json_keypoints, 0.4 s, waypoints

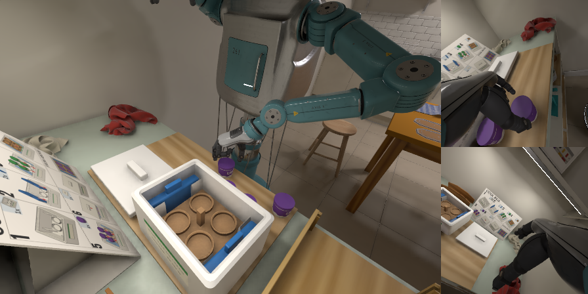R 405 -38 495, 0 0 -100, 100 0 0, 96, tips 15 -12 123, 21 106 124, 4 106 125. L 377 203 80, -9 -10 -99, -77 64 0, 44, tips 15 -6 125, 15 -87 125, 7 -44 74. Camera 764 555 501, -57 -58 -59, -75 66 8
{"right": {"points": [404.9, -38.0, 614.9, 346.9, -37.9, 494.9, 462.9, -38.0, 494.9], "thumb": [15.0, -12.0, 123.1], "index": [21.2, 105.6, 124.2], "middle": [4.0, 106.3, 125.3]}, "left": {"points": [387.3, 214.9, 199.1, 352.4, 223.2, 80.2, 401.8, 182.0, 80.2], "thumb": [15.3, -6.0, 124.8], "index": [15.5, -87.1, 125.4], "middle": [6.6, -43.6, 74.3]}}

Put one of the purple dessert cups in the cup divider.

{"right": {"points": [404.6, -37.7, 614.7, 346.6, -37.6, 494.8, 462.6, -37.8, 494.7]}, "left": {"points": [388.0, 214.7, 177.0, 356.4, 220.0, 58.0, 399.8, 184.1, 58.2], "thumb": [15.3, -10.9, 124.8], "index": [15.5, -78.4, 125.4], "middle": [6.6, -43.6, 74.4]}}
